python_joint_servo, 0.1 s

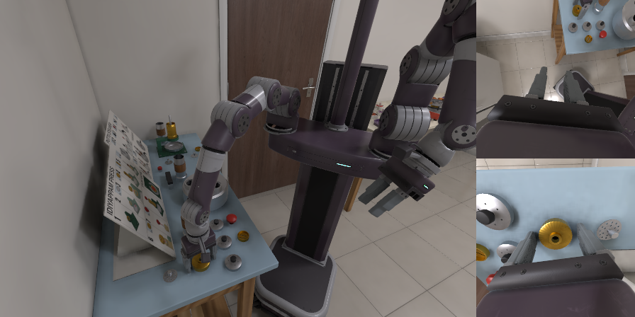R joints 7 69 22 62 0 27 110, 516 -248 14, 0 0 -100, 89 -45 0, 80. L joints 19 -3 24 137 75 34 39, 339 156 318, 34 -45 -82, -80 -59 0, 34. Torso joints 782. Base. Camera 862 79 690, -75 -42 -52, -51 86 2
right.servo_j([0.127, 1.205, 0.383, 1.086, -0.005, 0.470, 1.914])
right.gripper.move(0.080)
left.servo_j([0.327, -0.061, 0.420, 2.398, 1.306, 0.591, 0.683])
left.gripper.move(0.034)
torso.move(0.782)
base.move(0.000, 0.000, 0.000)

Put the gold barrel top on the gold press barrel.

right.servo_j([0.128, 1.206, 0.382, 1.086, -0.005, 0.471, 1.914])
right.gripper.move(0.045)
